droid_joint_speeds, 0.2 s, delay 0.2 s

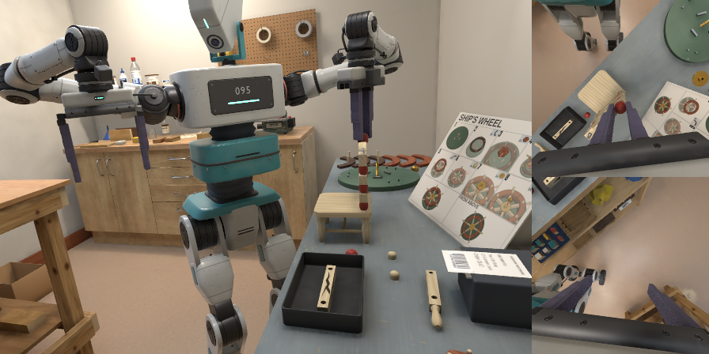R joints 27 106 -6 127 -65 99 -146, 285 -389 246, 0 0 -100, 0 -100 0, 128. L joints 108 45 -87 106 -73 102 -109, 423 197 248, 0 0 -100, -16 99 0, 26. Torso joints 364. Base. Camera 1090 -437 392, -86 44 -25, 48 87 -9

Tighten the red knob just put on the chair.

[-0.06, -0.01, 0.05, -0.01, -0.01, 0.00, 0.00, 0.00, -0.07, 0.01, -0.03, 0.02, -0.07, -0.06, -0.01, 1.00, 0.000, 0.000, 0.000, 0.00]
